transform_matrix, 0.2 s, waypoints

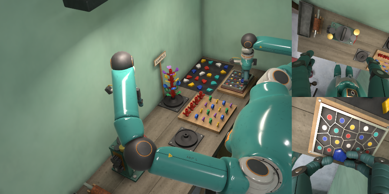R 171 -553 45, 1 0 -100, 12 -99 0, 26, tips 0 -25 130, 12 21 131, -12 16 131. L 501 79 308, 0 0 -100, 0 -100 0, 126, tips 0 75 145, 12 -74 147, -12 -74 147. Base. Camera 78 821 1080, 34 -70 -63, -93 -34 -13
right matrix: 0.993 0.120 0.006 0.171 0.120 -0.993 0.002 -0.553 0.006 -0.001 -1.000 0.045; gripper: 0.026; thumb: 0.000 -0.025 0.130; index: 0.012 0.021 0.131; middle: -0.012 0.016 0.131
left matrix: 1.000 0.004 -0.002 0.501 0.004 -1.000 -0.002 0.079 -0.002 0.002 -1.000 0.308; gripper: 0.126; thumb: 0.000 0.075 0.145; index: 0.012 -0.074 0.147; middle: -0.012 -0.074 0.147
base: 0.000 0.000 0.000

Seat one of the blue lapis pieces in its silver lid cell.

right matrix: 0.993 0.120 0.008 0.171 0.120 -0.993 0.002 -0.553 0.008 -0.001 -1.000 0.042; gripper: 0.011; thumb: 0.000 -0.019 0.128; index: 0.012 0.017 0.130; middle: -0.012 0.011 0.128
